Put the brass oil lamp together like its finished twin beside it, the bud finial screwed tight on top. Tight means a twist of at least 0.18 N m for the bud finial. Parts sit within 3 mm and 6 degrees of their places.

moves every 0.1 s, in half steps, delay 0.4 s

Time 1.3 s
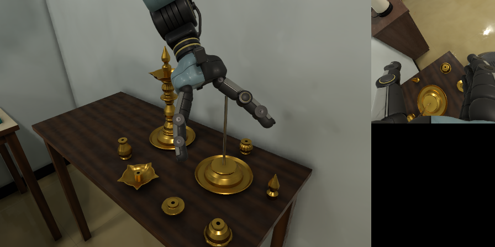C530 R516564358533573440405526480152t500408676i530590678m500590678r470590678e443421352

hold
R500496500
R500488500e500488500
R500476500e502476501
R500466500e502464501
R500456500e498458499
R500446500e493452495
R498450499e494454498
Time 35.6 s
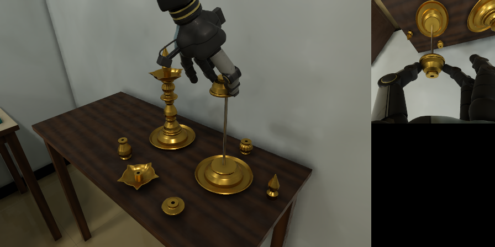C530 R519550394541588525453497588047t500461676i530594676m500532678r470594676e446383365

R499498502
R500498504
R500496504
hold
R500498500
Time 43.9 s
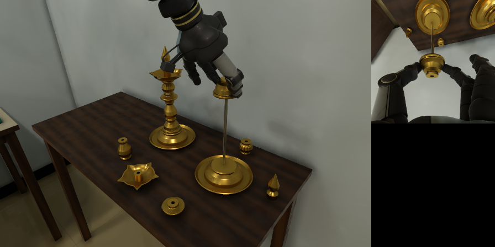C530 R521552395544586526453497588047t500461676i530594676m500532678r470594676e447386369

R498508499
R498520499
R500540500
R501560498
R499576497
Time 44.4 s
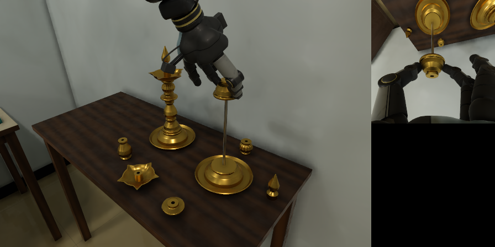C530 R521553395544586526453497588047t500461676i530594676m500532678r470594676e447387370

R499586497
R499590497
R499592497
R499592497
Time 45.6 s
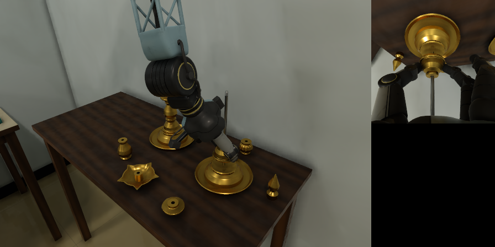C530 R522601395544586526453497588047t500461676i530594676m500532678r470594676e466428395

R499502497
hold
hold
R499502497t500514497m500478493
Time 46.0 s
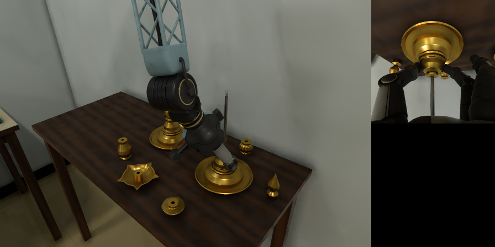C530 R521608395544586526453497588047t500461676i530594676m500532677r470594676e469436398

Rt500499500m500499500
R501504498m500501500
Rt500499500
Rt500499500m500499500
R498500499t500499500i500502499m500499500r500502499
R491494496t500495500i500504498m500504500r500504498
R480488490t500491500i500516491m500509500r500516491
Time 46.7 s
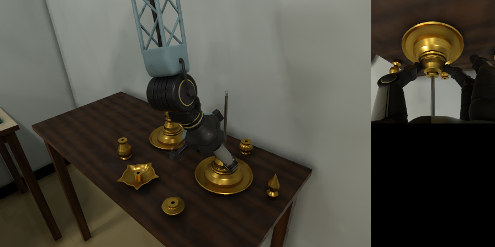C530 R522608395544586526453497588052t500460676i530594676m500535678r470594676e469437398

R461476485t500492500i500520489m500510500r500520489
R439468485t500497500i500517490m500506500r500517490e480466501
R419462492t500501500i500515490m500502500r500515490e465462512
R406462497500498500500i500510492r500510492e451464526
R403466507500488500500i500508493r500508493e448470529
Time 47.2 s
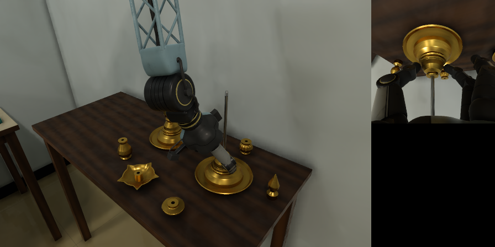C530 R519606393544586526453497588062t500455676i530603672m500540678r470603672e467434398

R405470516499478502500i500505496e452474524
R410476520497472501500r500503498e457476522
R414480526497468501500
R417490530497466501500
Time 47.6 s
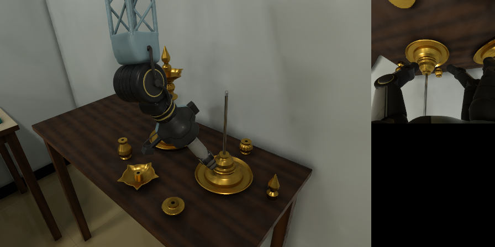C530 R500598392543586527452497588067t500453676i530621660m500544678r470621660e458426403

R422496529497464501500
R424502530498464499500
R425504533498464499500
R422506534497466501500
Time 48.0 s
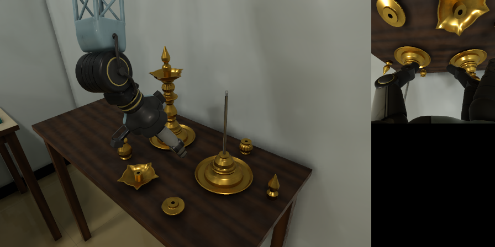C530 R483594396537587533436498577067t500454676i530625657m500544678r470625656e451423406

R422508534497466501500
R423512536498468499500
R422514538500472500500
R433514534499480502500
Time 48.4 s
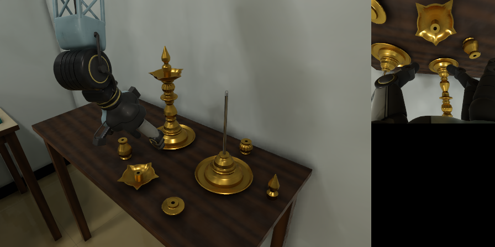C530 R464594404526587541416500555067t500454676i530625657m500544678r470625657e440424414

R448514527499488502500
R468514520
R484512513
R493506506
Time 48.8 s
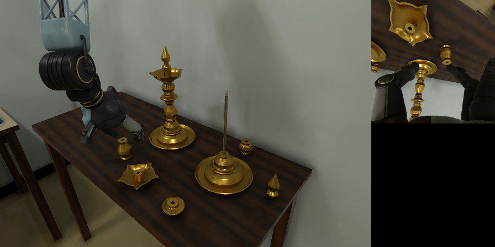C530 R447596412517588545406500535067t500454676i530625657m500544678r470625657e430427421

hold
hold
hold
R503508503t500502500m500498500
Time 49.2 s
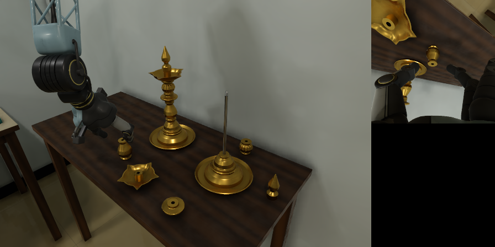C530 R441599416515588545405500532067t500454676i530625657m500544678r470625657e426429424

R505516509m500497500
R509530514t500509499i500497502m500487498r500498502
R512542520t500503500i500499500m500498500r500500499
R510552519501498498500t500507499i500499501m500491499r500499501
R506556513t500498500i500502498m500504501r500502498
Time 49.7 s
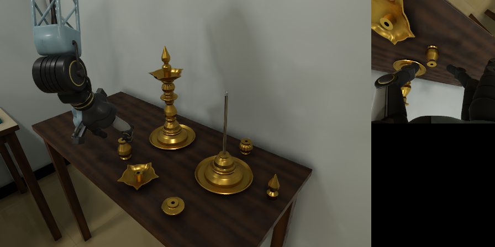C530 R441600416515588545405500532066t500454676i530625657m500543678r470625657e426431425

R503550508t500498500
R502540505r500503497
R501526503
R500516500i500503497
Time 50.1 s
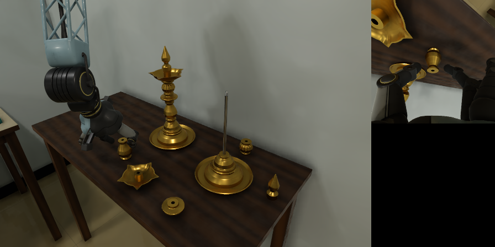C530 R443610420515588545405500531053t500460675i530624658m500536677r470622660e427442429

Ri500503497m500501500r500503497
Ri500503497
Ri500503497
Ri500503497
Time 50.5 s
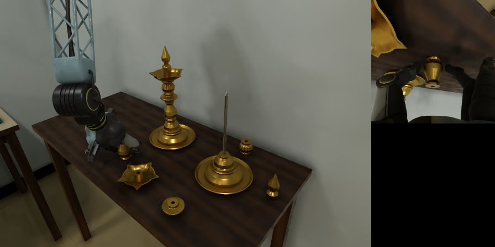C530 R444617421515588545405500531059t500458675i530619662m500540678r470622659e428448430

R500500500t500501500i500507493m500498500r500503497
Rt500505500m500495500
hold
Rm500495500r500503497
Rt500504500m500495500
Rt500504500m500495500
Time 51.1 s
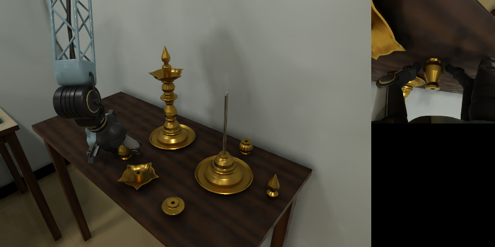C530 R444618421515588545405500531057t500458676i530618663m500539678r470622660e428449431

Rt500504500m500495500
Rt500504500m500499500
Rt500501500m500498500
Rt500508498i500504497m500487496r500502498
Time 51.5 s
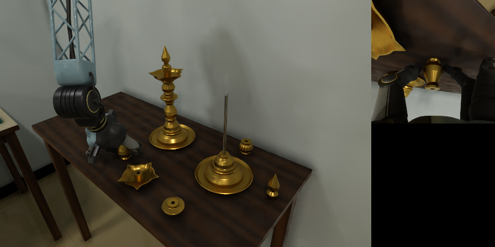C530 R444618421515588545405500531048t500462676i530619662m500534678r470621660e428449431

Rt500515496i500501500m500474492r500498501
Rt500521494i500496503m500467488r500494504
R500498500t500520494i500492507r500493505
R500494500t500522493i500491506m500468488r500495504
R502486501i500494504r500498501
R506472502i500494504
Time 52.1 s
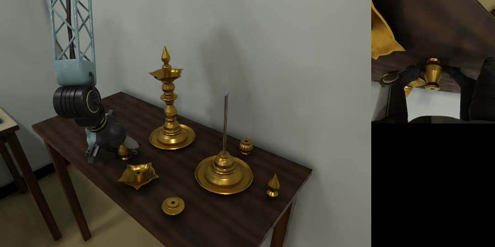C530 R444618421515588545405500531042t500466675i530620661m500531678r470617663e428449431

R509458504i500492505r500500499
R517438505500502500500
R529420507500504500500
R539408509500506500500i500497502r500505497
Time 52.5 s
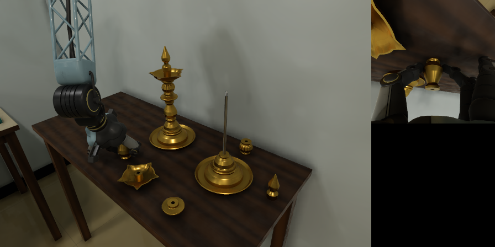C530 R444617422515588545405500531041t500466675i530610669m500530678r470607671e428446430

R543404504500510500500
R547404501500514500500
R549404496500516500500
R552406493500516500500i500501499
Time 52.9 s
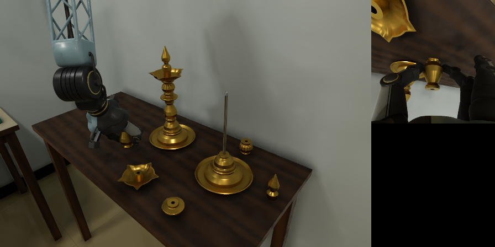C530 R449602423516588545406501533041t500466675i530603673m500530678r470602674e428428422

R552406488500516500500
R553408485500518500500
R555412481500518500500i500498501
R559416476500518500500
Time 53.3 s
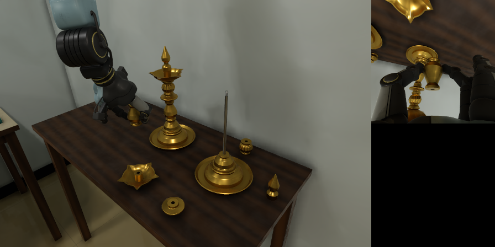C530 R459582423521588543409501542041t500466675i530601674m500530678r470608671e428405407

R563418471500520500500
R566422468500520500500
R570430463500518500500
R577442457501518498500
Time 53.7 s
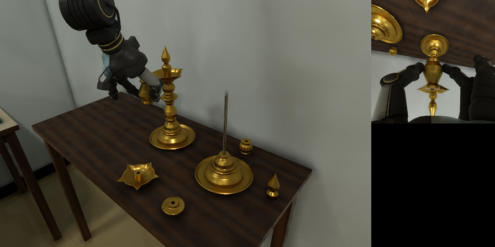C530 R471563419526588540416501554041t500466675i530601674m500530678r470608671e427387389

R583454453501518498500
R588474453500516500500
R590492452500514500500
R590504456500514500500
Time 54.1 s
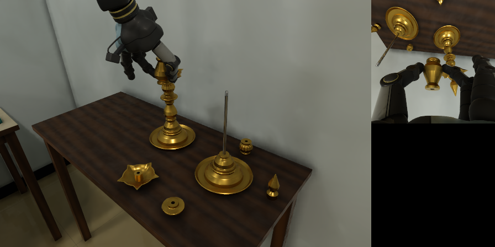C530 R486547412531588536424501565041t500466675i530600675m500530678r470608671e428377371

R584510462500512500500
R571508468
R556504473501502498500
R537498482501502498500
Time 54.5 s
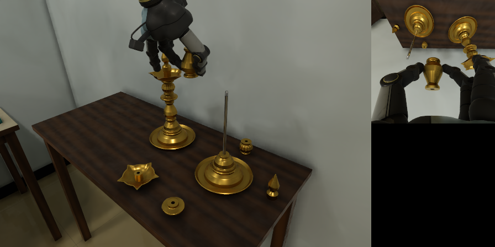C530 R503543403535588532432501573041t500466675i530600675m500530678r470608671e435376362

R521496491
R509498495
hold
hold
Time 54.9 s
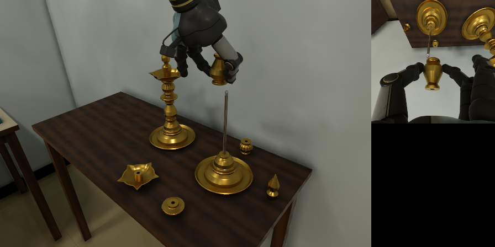C530 R519545395537588530436501576041t500466675i530600675m500530678r470608671e446380356

hold
R498490499
R498484499
R497482497
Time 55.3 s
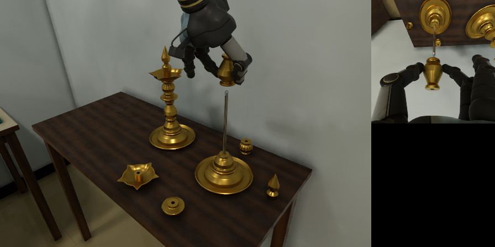C530 R522545394537588530436501577041t500466675i530600675m500530678r470608671e448380354

R495486496502500501500
hold
hold
hold
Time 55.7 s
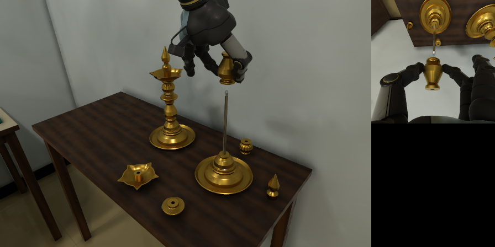C530 R522543394538588530436501577041t500466675i530600675m500530678r470608671e447379352

hold
R500502500
R499506502
R501508503
